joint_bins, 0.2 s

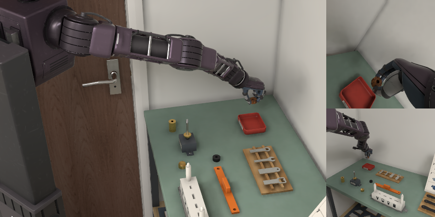R joints 67 36 -111 45 39 -27 86, 637 -366 974, 12 -6 -99, 88 -45 14, 18, tips 11 22 104, 20 54 106, 5 52 105, -8 36 47, -18 35 43. Torso joints 893. Base. Camera -755 -1163 2041, 62 54 -57, 64 -77 -4

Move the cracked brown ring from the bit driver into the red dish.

128 128 127 128 129 128 128 10 128 128 128 128 128 128 128 128 128 128 128 128 128 128 128 114 128 128 128
